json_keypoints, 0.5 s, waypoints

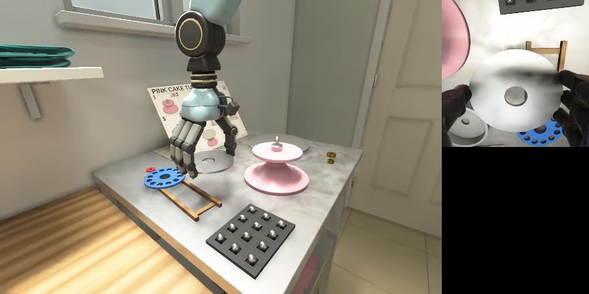R 709 188 105, 1 0 -100, 1 100 0, 125, tips 0 -74 176, 30 66 178, 0 74 178, -30 68 178. Base. Camera 311 463 315, 73 -58 -35, -63 -77 -4
{"arm": {"points": [708.0, 188.1, 225.0, 708.2, 116.1, 104.9, 709.7, 260.6, 105.2], "thumb": [0.0, -73.5, 176.3], "index": [30.3, 66.0, 178.3], "middle": [0.0, 74.3, 178.3], "ring": [-30.3, 68.3, 178.3]}, "base": [0.0, 0.0, 0.000]}

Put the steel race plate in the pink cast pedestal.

{"arm": {"points": [691.3, 80.2, 288.0, 691.0, 15.6, 168.0, 692.4, 145.1, 168.1], "thumb": [0.0, -49.5, 177.4], "index": [30.3, 52.6, 179.2], "middle": [0.0, 60.8, 180.2], "ring": [-30.3, 53.6, 179.3]}}
